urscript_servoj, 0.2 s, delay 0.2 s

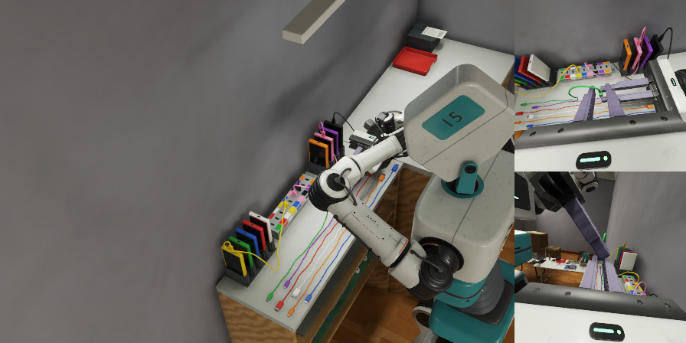R joints 60 64 -78 102 -7 53 -104, 429 -85 187, 0 100 0, 100 0 0, 15. L joints 115 -1 -93 108 -104 92 109, 430 -74 213, 64 1 -77, 1 -100 0, 25. Torso joints 352. Base. Camera -148 1034 1544, 45 -53 -72, -83 -55 -11
servoj([1.0535, 1.1086, -1.3550, 1.7755, -0.1256, 0.9182, -1.8180]) # right
rq_move(225) # right
servoj([2.0154, -0.0247, -1.6214, 1.8798, -1.8237, 1.6122, 1.9085]) # left
rq_move(205) # left
set_torso([0.352])
set_base([0.000, 0.000, 0.0000])

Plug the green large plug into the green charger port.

rq_move(255) # right
servoj([2.0157, -0.0244, -1.6207, 1.8808, -1.8233, 1.6125, 1.9093]) # left
rq_move(255) # left
set_base([0.000, 0.000, -0.0002])
